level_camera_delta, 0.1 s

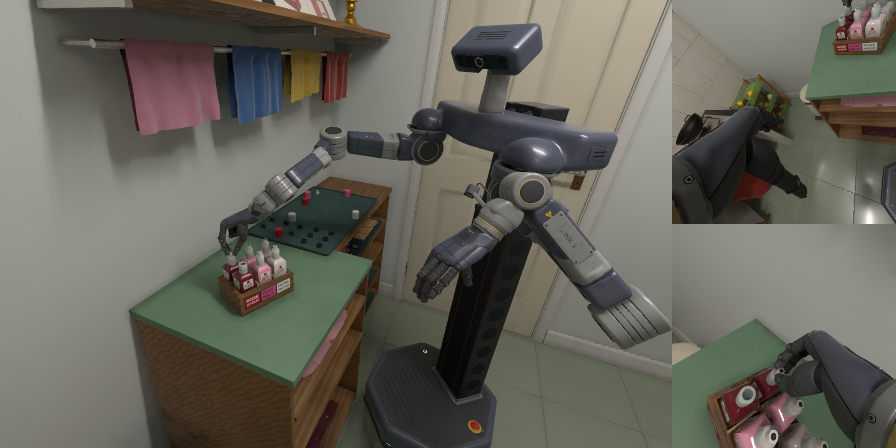R -279 514 827, -15 98 -13, -98 -13 16, 5, tips 15 39 124, 24 57 125, 5 60 127, -10 43 56, -22 41 51. L 239 414 558, 0 100 0, 96 0 28, 96, tips 15 12 123, 21 -106 124, 4 -106 125, -13 -107 122, -28 -104 102. Base. Camera 678, 2 45 89, 100 -4 0

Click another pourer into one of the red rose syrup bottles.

R500501500500500500498t500500500i500500500m500500500r500499500l501499501 L500500500 B500500500
